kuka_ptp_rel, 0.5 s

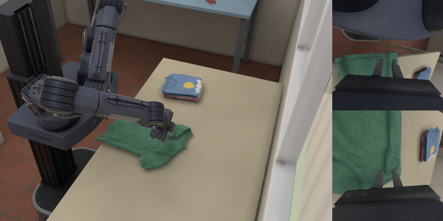R joints 24 46 38 99 -20 42 19, 486 -70 62, 1 55 -83, 1 83 55, 24. L joints -54 54 9 103 -26 73 82, 243 -47 62, -6 48 -88, 2 88 48, 24. Torso joints 488. Base. Camera 802 -975 996, -25 71 -65, 94 35 2

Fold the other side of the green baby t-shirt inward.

R: PTP_REL {A1 -2.00, A2 -2.12, A3 -1.28, A4 -0.60, A5 -0.82, A6 2.49, A7 1.90}
L: PTP_REL {A1 0.35, A2 -1.95, A3 0.68, A4 0.07, A5 0.59, A6 -0.68, A7 -0.65}
